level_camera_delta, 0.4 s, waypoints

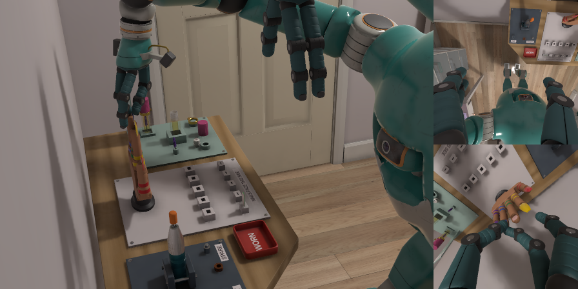R -187 481 1018, -13 99 -6, -39 -11 -92, 18, tips 0 -5 144, 12 58 147, -12 2 144. L 77 277 697, 0 100 0, -25 0 97, 126, tips 0 75 145, 12 -74 147, -12 -74 147. Base. Camera 1484, -3 49 87, 100 5 0

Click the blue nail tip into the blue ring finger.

R499499501500500500486t500508492i500500500m500500496 L500500500500500500500 B500500500
